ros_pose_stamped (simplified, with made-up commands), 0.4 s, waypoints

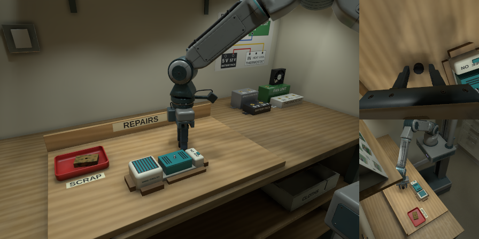R 540 367 39, 0 1 -100, -97 23 0, 45. Base. Camera -19 617 387, 84 -36 -41, -40 -92 0
pose: {position: {x: 0.5396, y: 0.3668, z: 0.0388}, orientation: {x: -0.622, y: 0.783, z: 0.002, w: 0.003}}
gripper: {position: 0.0449}
base: {forward: 0.0000, left: 0.0000, turn_left: 0.000}

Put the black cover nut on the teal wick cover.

pose: {position: {x: 0.5398, y: 0.3667, z: 0.0355}, orientation: {x: -0.621, y: 0.784, z: 0.002, w: 0.004}}
